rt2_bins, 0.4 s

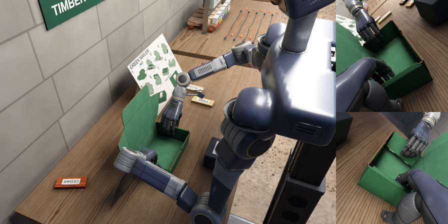R 428 -138 890, 0 11 -99, 0 99 11, 43, tips 15 18 125, 21 76 125, 4 76 126, -12 77 121, -28 79 110. L 421 116 892, 1 -10 -99, -7 99 -10, 49, tips 15 -17 125, 21 -82 125, 4 -80 125, -13 -77 121, -27 -78 109. Base. Camera 50 733 1767, 33 -70 -63, -91 -42 -1

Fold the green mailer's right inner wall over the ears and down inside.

0 128 123 164 139 129 127 141 128 128 128 128 128 128 128 129 128 128 128 128 128 128 128 128 133 164 116 128 128 138 128 128 128 128 130 128 128 130 128 128 128 128 128 128 128 128 128 128
